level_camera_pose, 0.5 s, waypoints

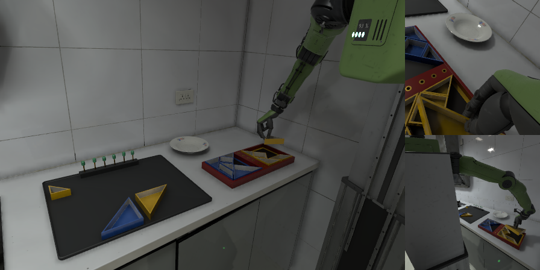R 343 447 1165, 14 95 -29, -88 25 41, 0, tips 13 39 124, 24 51 125, 5 54 125, -10 43 56. Base. Camera 550, 2 36 93, 100 -6 0
R586612541514595471412525541000t500500500i500500500m500500500r500500500 B500500500

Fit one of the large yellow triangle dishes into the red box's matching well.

R573612548509596474436526572000t503519492i497491496m500492496
